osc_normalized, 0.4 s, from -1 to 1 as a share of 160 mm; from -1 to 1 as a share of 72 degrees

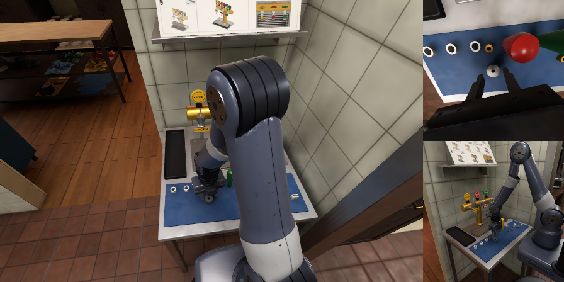R 372 107 61, 0 0 -100, 17 -99 0, 43. Base. Head -8 47. Camera 20 143 756, 67 -9 -74, -13 -99 0

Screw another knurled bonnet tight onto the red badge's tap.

[0.002, -0.001, -0.132, 0.000, 0.000, 0.000, 0.21, 0.000, 0.000, 0.000, 0.000, 0.000]
